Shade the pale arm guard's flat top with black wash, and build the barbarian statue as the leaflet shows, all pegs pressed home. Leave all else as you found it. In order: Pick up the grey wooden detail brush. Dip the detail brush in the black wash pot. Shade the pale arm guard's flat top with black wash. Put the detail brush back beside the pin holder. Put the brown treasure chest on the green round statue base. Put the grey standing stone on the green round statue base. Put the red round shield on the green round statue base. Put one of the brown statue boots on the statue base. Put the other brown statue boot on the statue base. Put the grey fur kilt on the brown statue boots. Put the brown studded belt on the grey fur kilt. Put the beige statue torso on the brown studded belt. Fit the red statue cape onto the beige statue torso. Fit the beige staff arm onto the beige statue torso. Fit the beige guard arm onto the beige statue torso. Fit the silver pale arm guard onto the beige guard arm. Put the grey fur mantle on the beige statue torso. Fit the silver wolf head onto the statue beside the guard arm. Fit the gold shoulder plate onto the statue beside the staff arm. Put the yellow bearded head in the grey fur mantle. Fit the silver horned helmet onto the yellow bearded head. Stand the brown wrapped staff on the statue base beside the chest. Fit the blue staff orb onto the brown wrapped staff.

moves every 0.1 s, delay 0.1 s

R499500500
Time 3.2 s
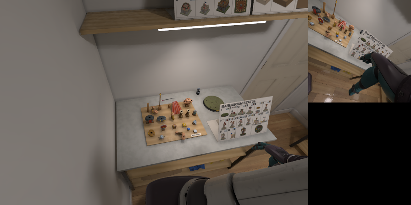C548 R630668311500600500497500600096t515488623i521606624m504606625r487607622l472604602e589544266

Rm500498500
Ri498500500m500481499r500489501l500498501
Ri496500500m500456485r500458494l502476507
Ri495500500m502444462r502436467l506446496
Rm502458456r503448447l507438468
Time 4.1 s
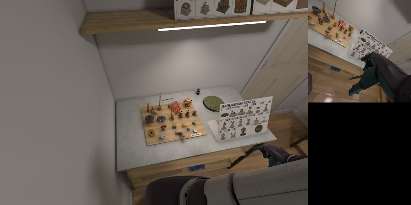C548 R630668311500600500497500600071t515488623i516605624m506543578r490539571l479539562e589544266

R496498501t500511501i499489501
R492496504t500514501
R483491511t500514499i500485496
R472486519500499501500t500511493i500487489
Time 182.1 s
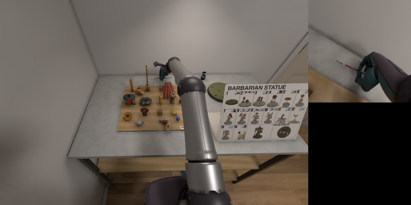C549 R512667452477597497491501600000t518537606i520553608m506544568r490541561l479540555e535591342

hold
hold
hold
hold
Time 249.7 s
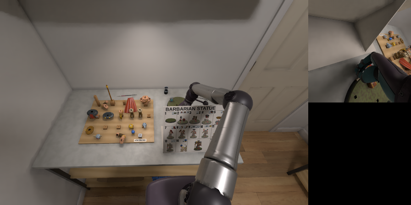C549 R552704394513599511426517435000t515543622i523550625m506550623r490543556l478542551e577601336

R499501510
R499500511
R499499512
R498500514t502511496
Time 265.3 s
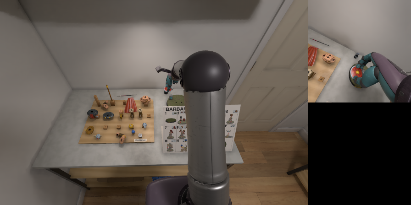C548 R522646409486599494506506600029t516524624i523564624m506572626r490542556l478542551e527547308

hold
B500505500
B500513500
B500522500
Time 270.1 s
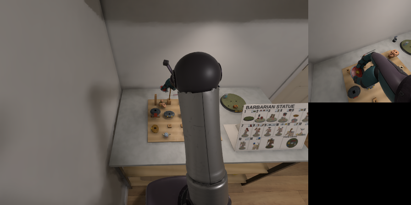C549 R515644410442579520562526574029t516524624i523564624m506572626r490542556l478542551e524543308

R496503499506520512500
R495503499507520512500
R495504499508520512500
R495504499508520511500
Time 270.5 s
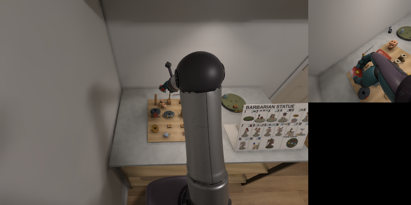C549 R513645411438566542574532559029t516524624i523564624m506572626r490542556l478542551e527543307

R495504499509520511500
R494503499509520510500
R494503499510520510500
R493502499511519509500
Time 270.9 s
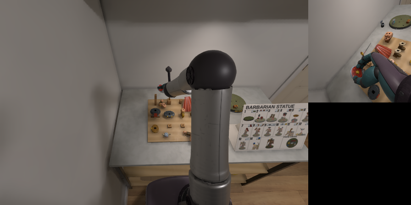C549 R511646412443554562582536544029t516524624i523564624m506572626r490542556l478542551e533544310

R493503499512519509500
R492503499512520508500
R492504499512520508500
R492504500513520507500
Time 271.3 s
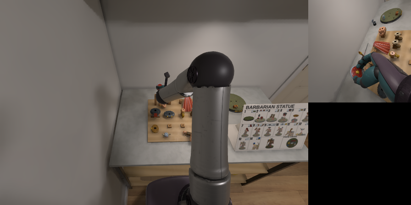C549 R509647413455539580587540529029t516524624i523564624m506572626r490542556l478542551e531548315

R493504500513520506500
R492504500513520505500
R492504500514520504500
R492504500514520503500
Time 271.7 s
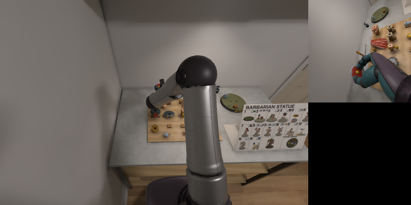C549 R507648414473524593590542515029t516524624i523564624m506572626r490542556l478542551e524554321

R492504501514520503500
R492504502514520502500
R493505502514520501500
R493505502514520500500
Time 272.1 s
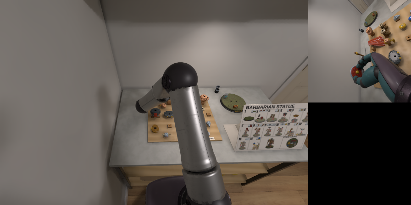C549 R505649415495508600590543501029t516524624i523564624m506572626r490542556l478542551e515564326

R493506502514520499500
R493506502514518499500
R494508503512516499500
R495516507508511499500t500505499i500502501m500494498r500501499l500500499
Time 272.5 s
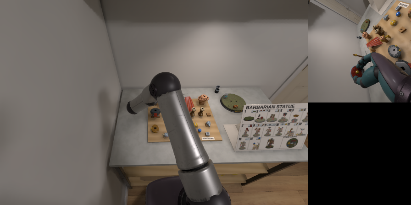C549 R504650416515494599590543489029t516524624i523564624m506572626r490542556l478542551e507577331

R495524510
R497527510
R499523507
R500516503
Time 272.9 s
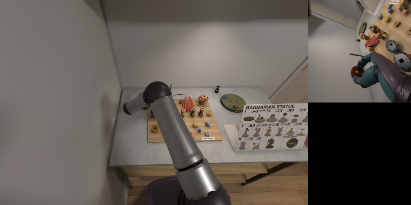C549 R502658419522489597589543485029t516524624i523565624m506572626r490543556l478542551e503588334

R501510501
hold
hold
hold
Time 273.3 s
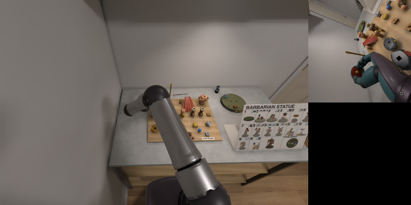C549 R502661420522489597589543485029t516524624i523565624m506572626r490543556l478542550e503590334

hold
Re507503504
Re518507510
R501500499e528512515
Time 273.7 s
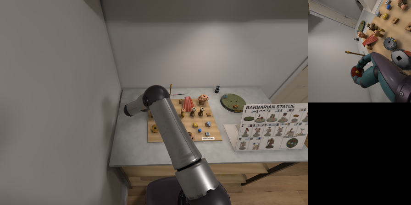C549 R502661420522489597589543485029t516524624i523565624m506572626r490543556l478542550e505591335

Re534516517
Re535519516
Rt500507498i500501500e535522515
Ri500500501m500493498e534524513
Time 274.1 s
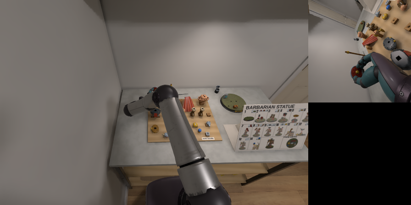C549 R502662420522489597589543484029t516524624i523565624m506572626r490543556l478542550e516596341

Rt500509498i500499500e532527512
Rm500492497e531529510
Re531531508
Re522524505
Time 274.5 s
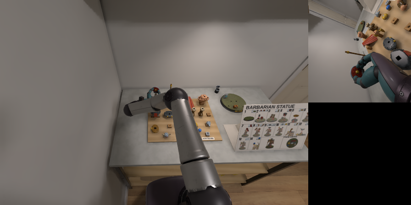C549 R502662420522489597589543484029t516524624i523564624m506572626r490543556l478542550e527605345

hold
R501498499
hold
hold
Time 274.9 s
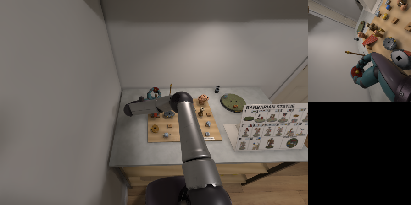C549 R502661420522489597589543485029t516524624i523564624m506572626r490543556l478542550e530608345

hold
R501500499
R501502498
R501504497
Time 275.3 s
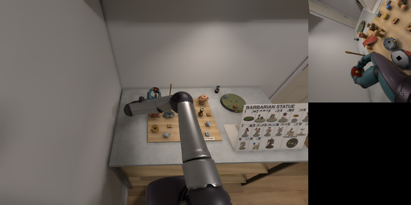C549 R502662420522489597589543485029t516524624i523564624m506572626r490543556l478542550e530608345

R502504497
R502504497
hold
R501502498
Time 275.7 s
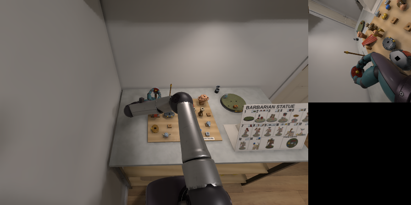C549 R502663419522489597589543485029t516524624i523564624m506572626r490543556l478542550e530609345

R501501499
R501501499
R501501499
R501501499
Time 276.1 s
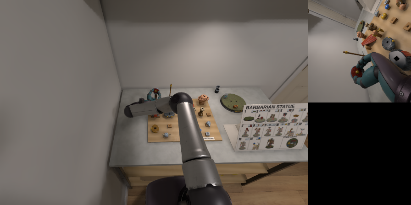C549 R502664419522489597589543485029t516524624i523564624m506572626r490543556l478542550e530610345

R501501499
R501501499
R501502499
R501499499
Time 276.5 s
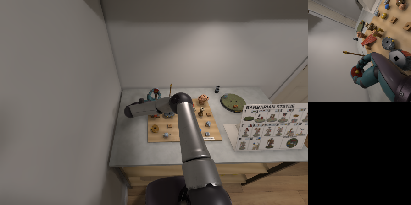C549 R502664419522489597589543485029t516524624i523564624m506572626r490543556l478542550e530610345

hold
hold
hold
hold
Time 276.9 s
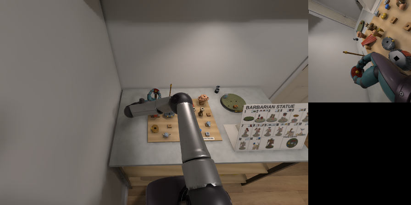C549 R502664419522489597589543485029t516524624i523564624m506572626r490543556l478542550e530610345

hold
R501499499500498500500
R502499499500496500500
R503499499500493500500
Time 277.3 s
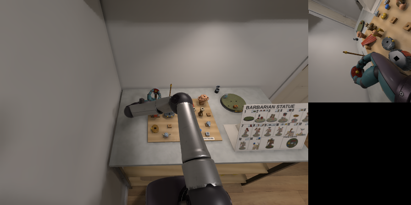C549 R502664419520489597589543486029t516524624i523564624m506572626r490543556l478542550e530609345

R503498499500492500500
R503499498500493500500
hold
R501501499
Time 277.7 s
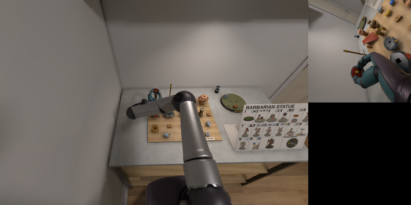C549 R502664419513489599590543493029t516524624i523564624m506572626r490543556l478542550e534607345

hold
R501501499
R501501499
R501502499
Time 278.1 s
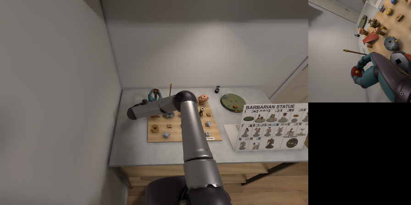C549 R502664419512489599590543494029t516524624i523564624m506572626r490543556l478542550e534607345

hold
R501502499
R501503499500499500500
R501499499500500500500
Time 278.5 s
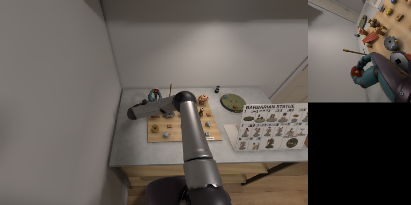C549 R502665419512489599590543494029t517524624i523564624m506572626r490543556l478542550e533608346

hold
hold
hold
hold
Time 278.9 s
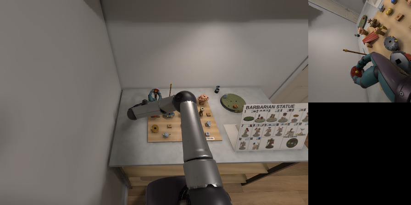C549 R502665419512489599590543494029t516524624i523564624m506572626r490543556l478542550e533607345

hold
hold
R501499498
R501500498
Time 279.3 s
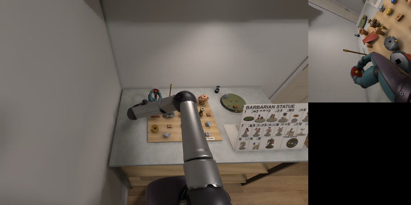C549 R502665419512489599590543494029t516524624i523564624m506572626r490543556l478542550e533607345

hold
R501501498
hold
hold
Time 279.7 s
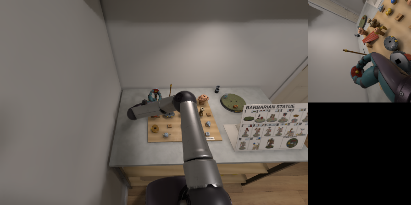C549 R502665419512488599590543494029t517524624i523564624m506572626r490543556l478542550e533608345

hold
R501500499
hold
hold
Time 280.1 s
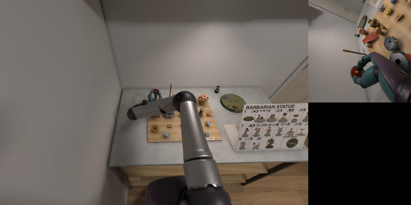C549 R502665419512488599590543494029t517524624i523564624m506572626r490543556l478542550e533608345

R501500500
hold
R501499499
hold
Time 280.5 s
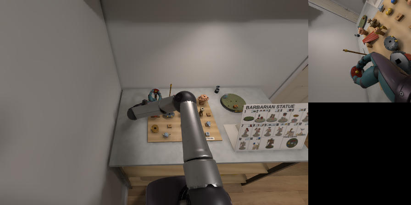C549 R502665419512489599590543494029t517524624i523564624m506572626r490543556l478542550e533608345

R501500498
hold
hold
R501499499
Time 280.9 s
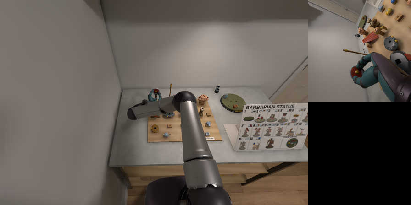C549 R502665419512489599590543494029t517524624i523564624m506572626r490543556l478542550e533607345

hold
hold
R501495498
R501492497500499500500
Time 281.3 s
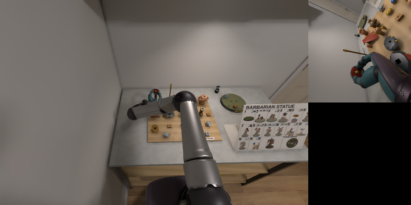C549 R502665419512489599590543494029t517524624i523564624m506572626r490543556l478542550e533607345

R501490493500497500500
R502492487500495500500
R503495476499491500500
R503498466498487500500
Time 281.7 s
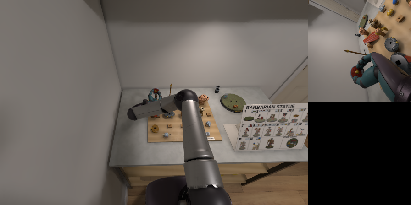C549 R502662417508489599590542497029t516524624i523564624m506572626r490543556l478542550e537603345

R504500459498484499500
R504502457498483499500
R503506460499487499500
R502511464499491500500
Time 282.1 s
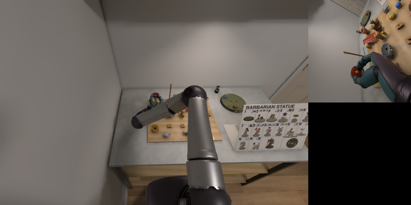C549 R502663404490492599590542512029t516524624i523564624m506572626r490543556l478542550e543597344

R501516469
R502519474500498500500
R502520481
R501519488
